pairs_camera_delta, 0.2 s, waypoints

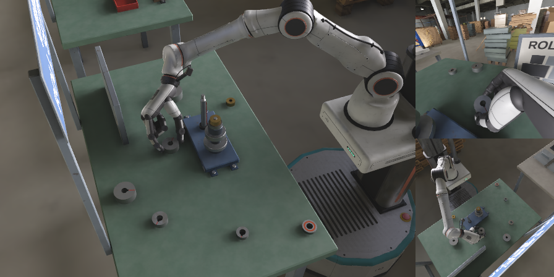R -127 13 1432, 33 92 21, -87 39 -31, 29, tips 21 31 176, 22 102 178, 9 62 94, -14 58 84, -30 58 76. Base. Camera 1111, -2 -66 -76

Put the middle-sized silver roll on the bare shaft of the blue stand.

position x=+1 y=-14 z=-15 rotation rx=+0.0 ry=+2.3 rz=+2.6 grip=-15 thumb thumb_x=+2 thumb_y=+21 thumb_z=-5 index index_x=+2 index_y=-19 index_z=-4 middle middle_x=+0 middle_y=+1 middle_z=-4 ring ring_x=+0 ring_y=+1 ring_z=-4 little little_x=+0 little_y=+1 little_z=-3 | base forward=+0 left=+0 turn_left=+0.0
